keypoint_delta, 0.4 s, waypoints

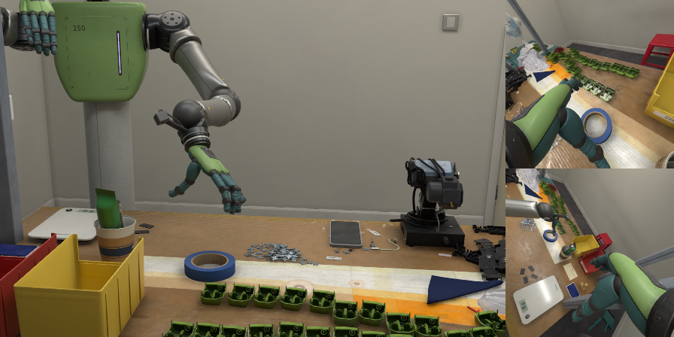R -496 94 1463, 0 100 0, 45 0 -89, 96, tips 15 -12 123, 21 106 124, 4 106 125, -13 107 122, -28 104 102. L -116 414 1219, -22 93 -28, -79 0 62, 96, tips 16 36 106, 21 -129 107, 4 -130 108, -13 -131 104, -31 -125 83. Camera 562, 0 26 97, 100 0 0

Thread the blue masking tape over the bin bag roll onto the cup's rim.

R500500500 L523587490508504514505506509t500500500i500500500m500500500r500501500l500499500
